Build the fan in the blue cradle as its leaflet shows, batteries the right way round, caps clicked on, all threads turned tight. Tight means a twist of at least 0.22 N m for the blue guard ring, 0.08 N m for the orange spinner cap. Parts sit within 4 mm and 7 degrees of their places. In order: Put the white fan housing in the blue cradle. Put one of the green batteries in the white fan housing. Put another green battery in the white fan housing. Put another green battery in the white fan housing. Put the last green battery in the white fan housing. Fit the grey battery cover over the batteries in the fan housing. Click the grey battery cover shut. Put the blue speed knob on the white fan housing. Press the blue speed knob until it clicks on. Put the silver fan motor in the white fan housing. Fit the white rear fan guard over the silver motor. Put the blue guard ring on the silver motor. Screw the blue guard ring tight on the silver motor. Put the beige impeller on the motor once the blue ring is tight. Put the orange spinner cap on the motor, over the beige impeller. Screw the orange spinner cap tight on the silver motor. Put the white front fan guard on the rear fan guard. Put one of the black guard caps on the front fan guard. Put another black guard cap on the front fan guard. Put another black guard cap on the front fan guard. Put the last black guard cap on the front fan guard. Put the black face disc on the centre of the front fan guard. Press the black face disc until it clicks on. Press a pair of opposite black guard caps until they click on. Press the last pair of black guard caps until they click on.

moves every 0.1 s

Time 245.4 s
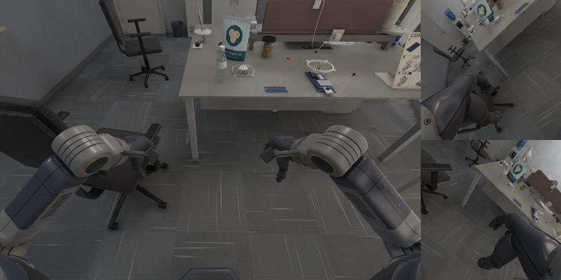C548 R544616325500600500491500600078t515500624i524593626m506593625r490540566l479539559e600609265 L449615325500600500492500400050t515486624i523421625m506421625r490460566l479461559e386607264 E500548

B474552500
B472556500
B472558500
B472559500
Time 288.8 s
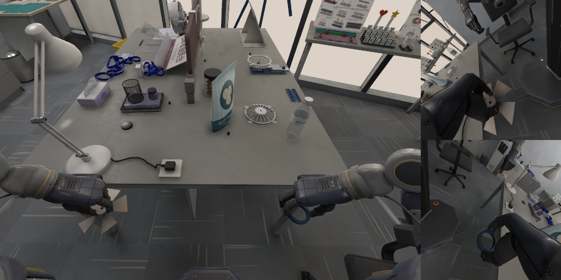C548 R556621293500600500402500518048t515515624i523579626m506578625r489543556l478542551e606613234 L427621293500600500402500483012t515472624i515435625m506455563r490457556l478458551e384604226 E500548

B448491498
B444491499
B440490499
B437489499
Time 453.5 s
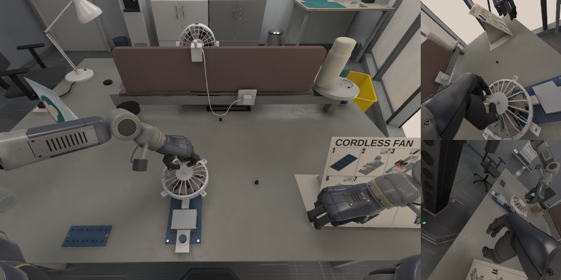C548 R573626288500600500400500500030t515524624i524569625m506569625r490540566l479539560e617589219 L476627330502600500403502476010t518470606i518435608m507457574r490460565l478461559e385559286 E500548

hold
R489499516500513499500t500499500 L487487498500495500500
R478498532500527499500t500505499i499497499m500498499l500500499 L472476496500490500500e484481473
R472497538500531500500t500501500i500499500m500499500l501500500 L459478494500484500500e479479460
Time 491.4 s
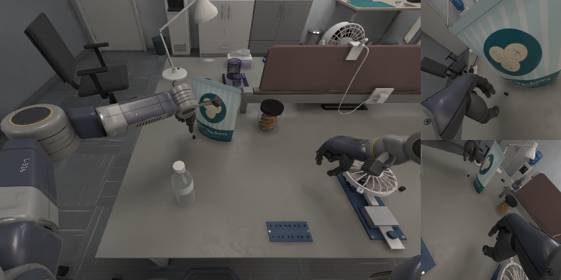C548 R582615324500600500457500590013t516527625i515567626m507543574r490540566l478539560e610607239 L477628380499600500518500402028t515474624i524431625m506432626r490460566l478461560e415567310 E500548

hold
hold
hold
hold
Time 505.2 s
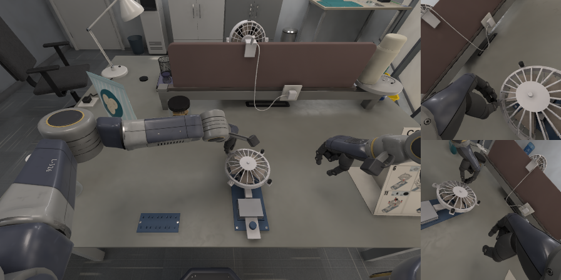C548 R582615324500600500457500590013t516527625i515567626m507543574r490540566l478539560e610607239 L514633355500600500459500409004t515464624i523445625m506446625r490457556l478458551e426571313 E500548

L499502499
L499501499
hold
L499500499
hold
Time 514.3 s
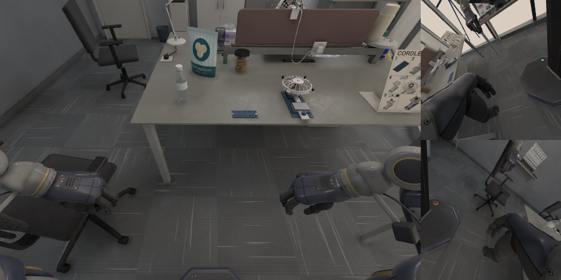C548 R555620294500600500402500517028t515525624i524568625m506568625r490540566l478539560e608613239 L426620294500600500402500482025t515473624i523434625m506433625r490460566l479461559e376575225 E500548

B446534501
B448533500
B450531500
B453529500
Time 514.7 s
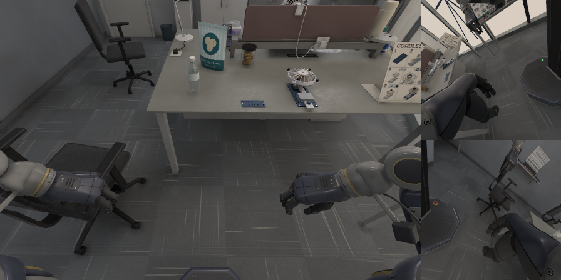C548 R555620294500600500402500517028t515525624i524568625m506568625r490540566l478539560e608613239 L426620294500600500402500482025t515473624i523434625m506433625r490460566l479461559e376575224 E500548

B457527501
B460525500
B464523500
B468521500
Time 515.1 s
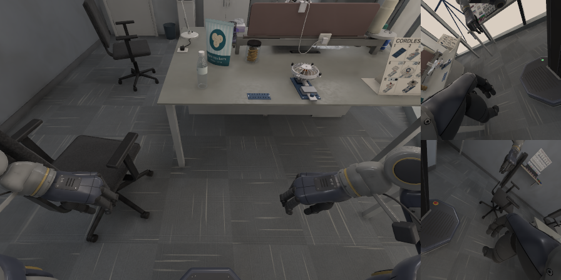C548 R555620294500600500402500517028t515525624i524568625m506568625r490540566l478539560e607613238 L426620294500600500402500482025t515473624i523434625m506433625r490460566l479461559e375575224 E500548

B471518501
B475516500
B480513500
B484510500
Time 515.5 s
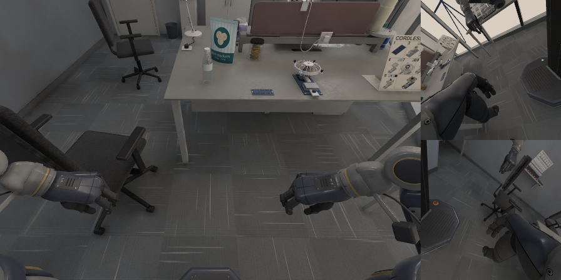C548 R555620294500600500402500517028t515525624i524568625m506568625r490540566l478539560e606613236 L426620294500600500402500482025t515473624i523434625m506433625r490460566l479461559e374575222 E500548

B488507500
B493504500
B497502500
B499503500
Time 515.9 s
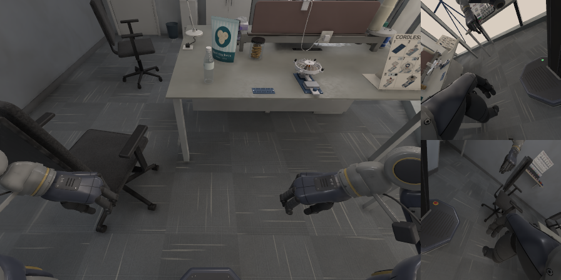C548 R555620294500600500402500517028t515525624i524568625m506568625r490540566l478539560e606613236 L426620294500600500402500482025t515473624i523434625m506433625r490460566l479461559e374575222 E500548

B499506499
B498511498
B497516498
B496521497
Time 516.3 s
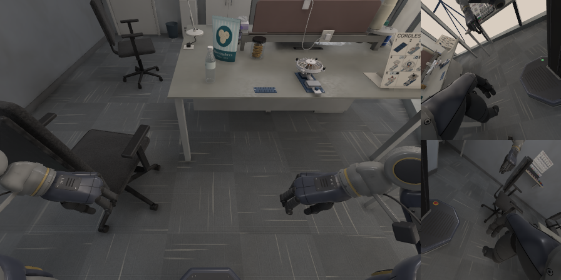C548 R555620294500600500402500517028t515525624i524568625m506568625r490540566l478539560e607613236 L426620294500600500402500482025t515473624i523434625m506433625r490460566l479461559e374575221 E500548

B496525496
B495529496
B494533496
B493537495
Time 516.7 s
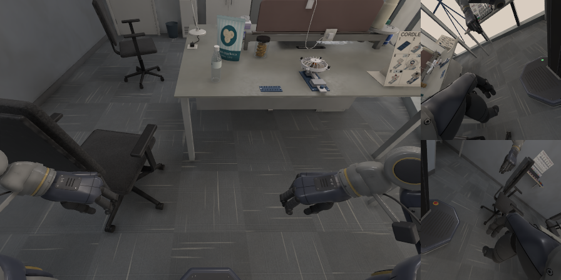C548 R555620294500600500402500517028t515525624i524568625m506568625r490540566l478539560e607613236 L426620294500600500402500482025t515473624i523434625m506433625r490460566l479461559e375575221 E500548

B493541494
B492545493
B491548493
B490552492
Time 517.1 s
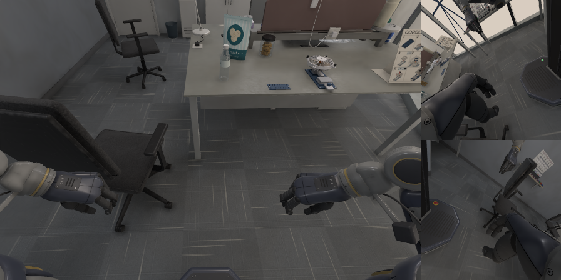C548 R555620294500600500402500517028t515525624i524568625m506568625r490540566l478539560e609613236 L426620294500600500402500482025t515473624i523434625m506433625r490460566l479461559e376575221 E500548

B490555492
B490558492
B489561491
B489563490
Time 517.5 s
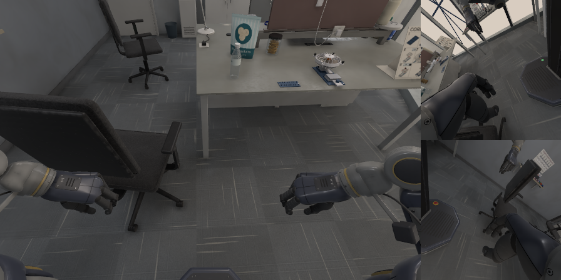C548 R555620294500600500402500517028t515525624i524568625m506568625r490540566l478539560e609613237 L426620294500600500402500482025t515473624i523434625m506433625r490460566l479461559e377575221 E500548

B488565490
B488567491
B488569490
B488571490
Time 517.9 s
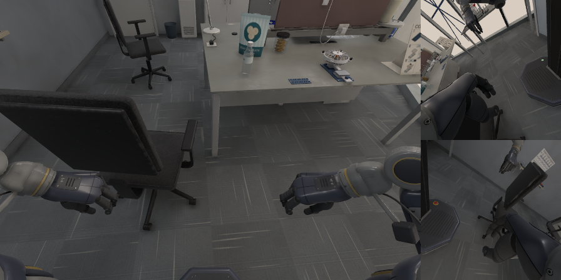C548 R555620294500600500402500517028t515525624i524568625m506568625r490540566l478539560e606613236 L426620294500600500402500482025t515473624i523434625m506433625r490460566l479461559e374575221 E500548

B487572489
B487573489
B487573489
B487573490
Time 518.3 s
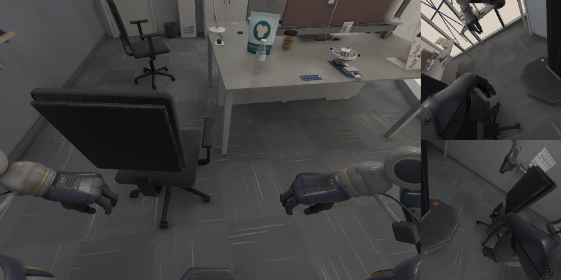C548 R555620294500600500402500517028t515525624i524568625m506568625r490540566l478539560e610613237 L426620294500600500402500482025t515473624i523434625m506433625r490460566l479461559e378575222 E500548

B487573490
B487573489
B487573489
B487572490
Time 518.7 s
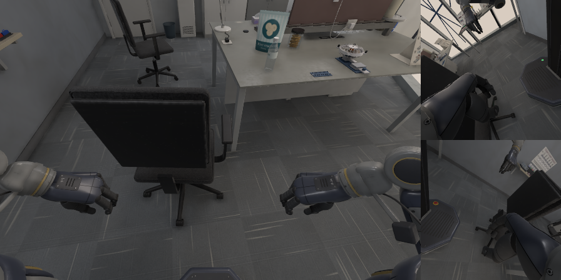C548 R555620294500600500402500517028t515525624i524568625m506568625r490540566l478539560e610613237 L426620294500600500402500482025t515473624i523434625m506433625r490460566l479461559e378575222 E500548

B487570490
B488569490
B488567490
B488565490
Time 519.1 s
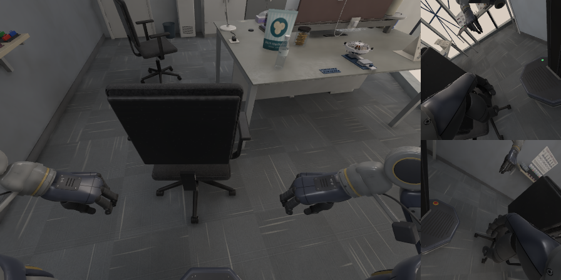C548 R555620294500600500402500517028t515525624i524568625m506568625r490540566l478539560e610613237 L426620294500600500402500482025t515473624i523434625m506433625r490460566l479461559e378575222 E500548

B489563491
B489561491
B489558492
B490555492
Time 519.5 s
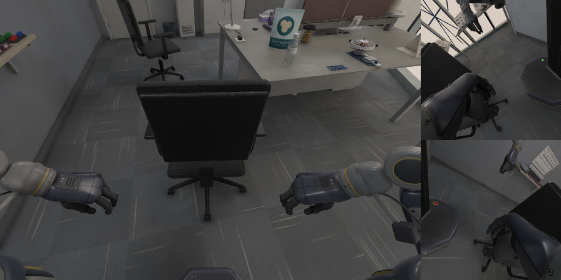C548 R555620294500600500402500517028t515525624i524568625m506568625r490540566l478539560e606613236 L426620294500600500402500482025t515473624i523434625m506433625r490460566l479461559e374575221 E500548

B491551493
B492548493
B492544493
B492541494
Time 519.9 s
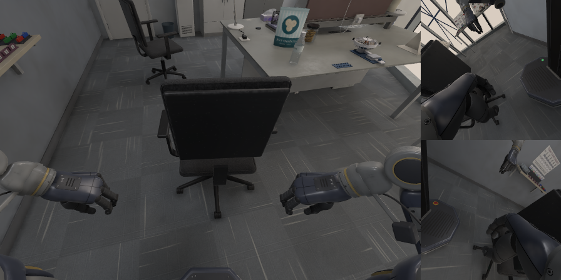C548 R555620294500600500402500517028t515525624i524568625m506568625r490540566l478539560e609613236 L426620294500600500402500482025t515473624i523434625m506433625r490460566l479461559e376575221 E500548

B493537495
B494533495
B495528496
B496524497
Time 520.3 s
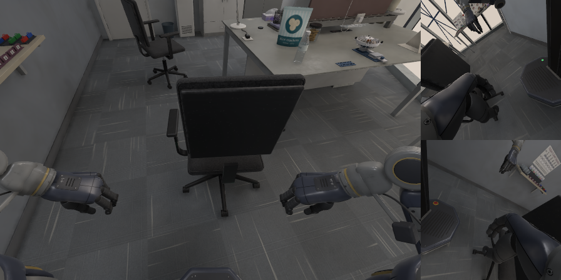C548 R555620294500600500402500517028t515525624i524568625m506568625r490540566l478539560e607613236 L426620294500600500402500482025t515473624i523434625m506433625r490460566l479461559e374575221 E500548

B497519497
B497515497
B498511498
B499506499
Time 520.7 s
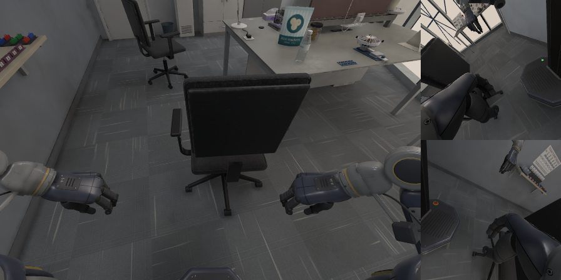C548 R555620294500600500402500517028t515525624i524568625m506568625r490540566l478539560e607613236 L426620294500600500402500482025t515473624i523434625m506433625r490460566l479461559e375575221 E500548

hold
hold
hold
B499503497
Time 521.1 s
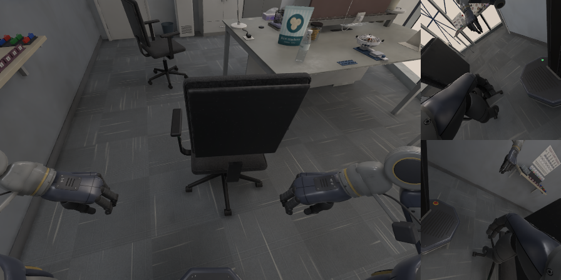C548 R555620294500600500402500517028t515525624i524568625m506568625r490540566l478539560e606613236 L426620294500600500402500482025t515473624i523434625m506433625r490460566l479461559e373575221 E500548

B498508491
B498515483
B497523475
B495530467
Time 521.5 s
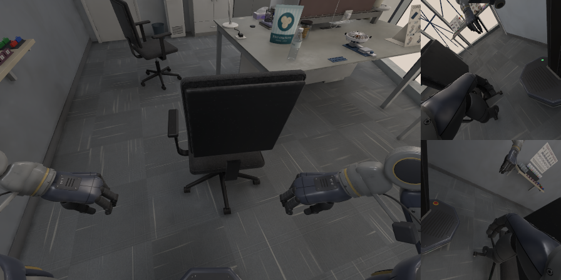C548 R555620294500600500402500517028t515525624i524568625m506568625r490540566l478539560e607613237 L426620294500600500402500482025t515473624i523434625m506433625r490460566l479461559e375575220 E500548

B494535461
B494541454
B494547448
B493552442
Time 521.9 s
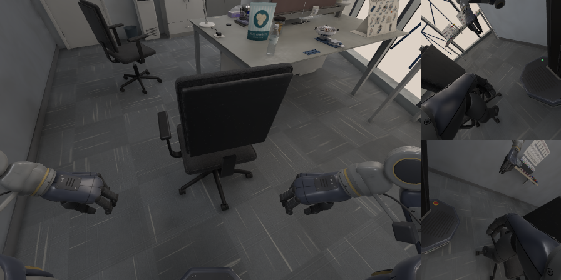C548 R555620294500600500402500517028t515525624i524568625m506568625r490540566l478539560e608613239 L426620294500600500402500482025t515473624i523434625m506433625r490460566l479461559e376575219 E500548

B492556437
B492560432
B492564428
B492567425
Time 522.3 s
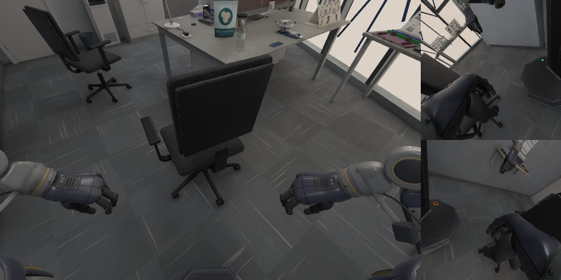C548 R555620294500600500402500517028t515525624i524568625m506568625r490540566l478539560e609613240 L426620294500600500402500482025t515473624i523434625m506433625r490460566l479461559e377575219 E500548

B492569423
B492571421
B492572420
B492571420
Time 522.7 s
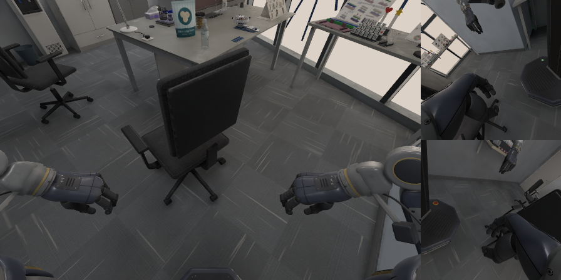C548 R555620294500600500402500517028t515525624i524568625m506568625r490540566l478539560e609613240 L426620294500600500402500482025t515473624i523434625m506433625r490460566l479461559e378575219 E500548

B492570421
B492569423
B492568425
B492565427
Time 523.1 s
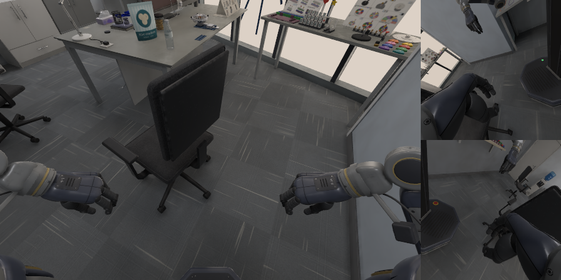C548 R555620294500600500402500517028t515525624i524568625m506568625r490540566l478539560e609613240 L426620294500600500402500482025t515473624i523434625m506433625r490460566l479461559e377575219 E500548

B493562431
B493558435
B493553440
B493548446
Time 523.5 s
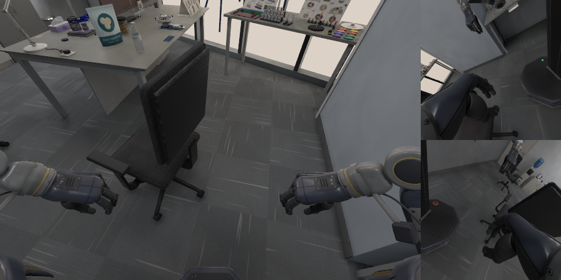C548 R555620294500600500402500517028t515525624i524568625m506568625r490540566l478539560e607613236 L426620294500600500402500482025t515473624i523434625m506433625r490460566l479461559e374575222 E500548

B494542453
B494536459
B495531465
B496525473
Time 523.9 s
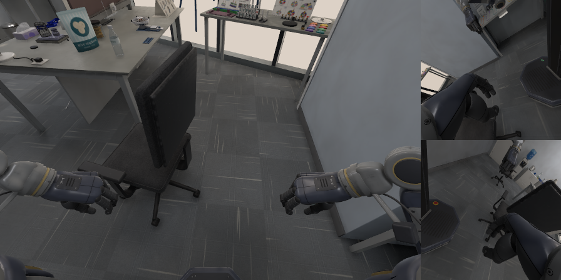C548 R555620294500600500402500517028t515525624i524568625m506568625r490540566l478539560e608613237 L426620294500600500402500482025t515473624i523434625m506433625r490460566l479461559e376575220 E500548

B497517481
B498510488
hold
B501503499
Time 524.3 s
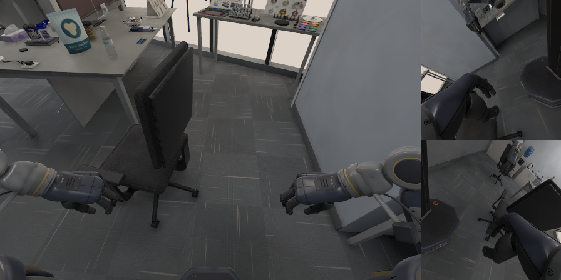C548 R555620294500600500402500517028t515525624i524568625m506568625r490540566l478539560e607613236 L427620294500600500402500482025t515473624i523434625m506433625r490460566l479461559e374575222 E500548

B501506500
B501511500
B502515500
B503519499
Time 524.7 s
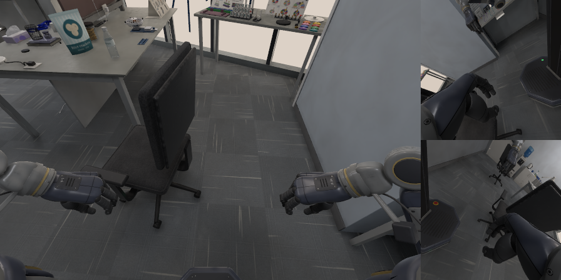C548 R555620294500600500402500517028t515525624i524568625m506568625r490540566l478539560e607613236 L426620294500600500402500482025t515473624i523434625m506433625r490460566l479461559e375575221 E500548

B504523499
B504527499
B505531499
B505535498
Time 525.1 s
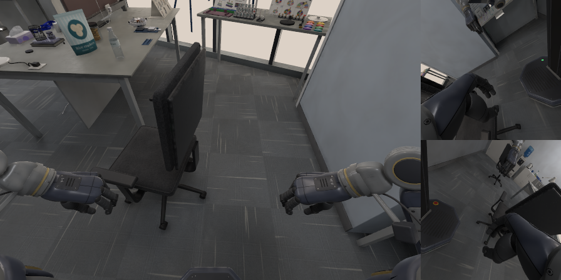C548 R555620294500600500402500517028t515525624i524568625m506568625r490540566l478539560e607613236 L426620294500600500402500482025t515473624i523434625m506433625r490460566l479461559e375575221 E500548

B506539498
B507542498
B507546498
B507549498
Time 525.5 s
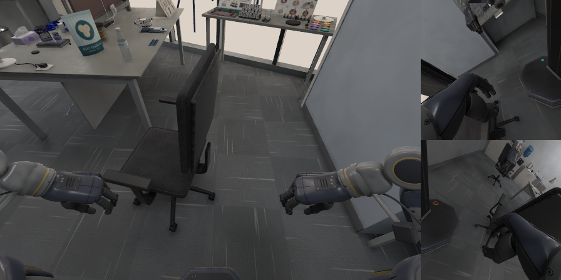C548 R555620294500600500402500517028t515525624i524568625m506568625r490540566l478539560e608613235 L426620294500600500402500482025t515473624i523434625m506433625r490460566l479461559e376575221 E500548

B508552497
B509555497
B509558497
B509560498
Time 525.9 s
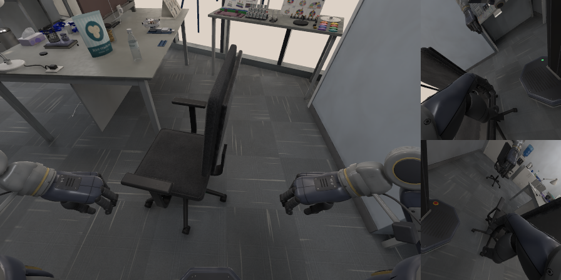C548 R555620294500600500402500517028t515525624i524568625m506568625r490540566l478539560e609613235 L426620294500600500402500482025t515473624i523434625m506433625r490460566l479461559e377575221 E500548

B510562497
B510565497
B510567497
B510569497
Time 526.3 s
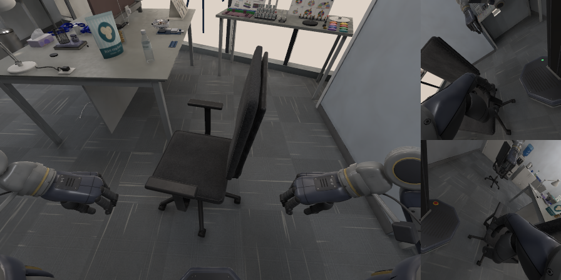C548 R555620294500600500402500517028t515525624i524568625m506568625r490540566l478539560e606613236 L426620294500600500402500482025t515473624i523434625m506433625r490460566l479461559e373575221 E500548

B511570497
B511571497
B511572496
B512573496
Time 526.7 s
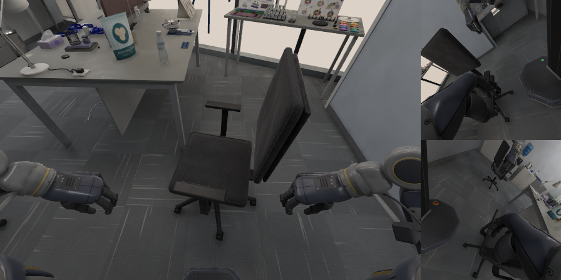C548 R555620294500600500402500517028t515525624i524568625m506568625r490540566l478539560e610613235 L426620294500600500402500482025t515473624i523434625m506433625r490460566l479461559e378575220 E500548

B512574497
B511574497
B511574496
B512574496
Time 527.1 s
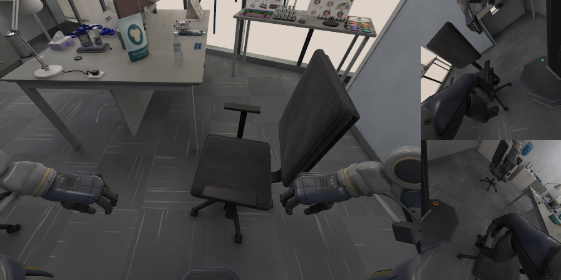C548 R555620294500600500402500517028t515525624i524568625m506568625r490540566l478539560e610613235 L426620294500600500402500482025t515473624i523434625m506433625r490460566l479461559e378575221 E500548

B512574497
B511573497
B511572497
B511571497
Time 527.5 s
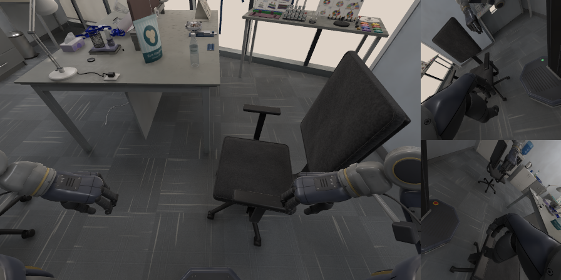C548 R555620294500600500402500517028t515525624i524568625m506568625r490540566l478539560e610613235 L426620294500600500402500482025t515473624i523434625m506433625r490460566l479461559e378575221 E500548

B511570497
B510568496
B510566497
B510564497
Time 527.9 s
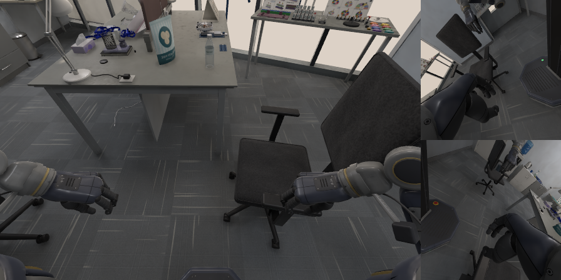C548 R555620294500600500402500517028t515525624i524568625m506568625r490540566l478539560e606613236 L426620294500600500402500482025t515473624i523434625m506433625r490460566l479461559e374575221 E500548

B510562497
B509559497
B508556498
B508554498
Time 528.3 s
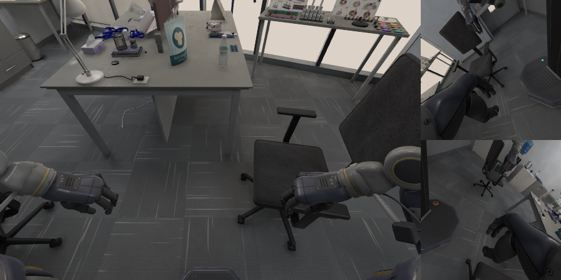C548 R555620294500600500402500517028t515525624i524568625m506568625r490540566l478539560e609613235 L426620294500600500402500482025t515473624i523434625m506433625r490460566l479461559e377575221 E500548

B508551497
B508547497
B507544498
B506541499
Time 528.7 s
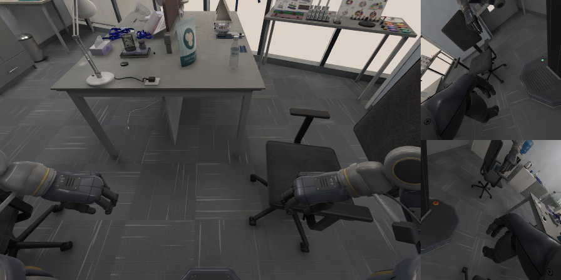C548 R555620294500600500402500517028t515525624i524568625m506568625r490540566l478539560e606613236 L426620294500600500402500482025t515473624i523434625m506433625r490460566l479461559e374575221 E500548

B505537498
B505533498
B505529499
B504526499
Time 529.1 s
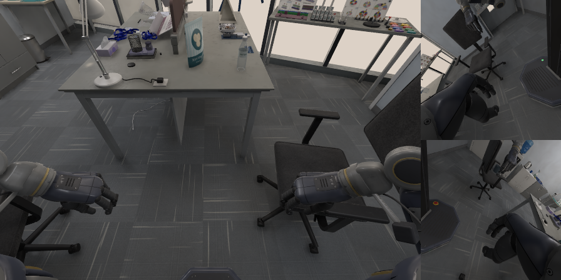C548 R555620294500600500402500517028t515525624i524568625m506568625r490540566l478539560e608613236 L426620294500600500402500482025t515473624i523434625m506433625r490460566l479461559e376575221 E500548

B503522499
B503517499
B502513499
B501509500
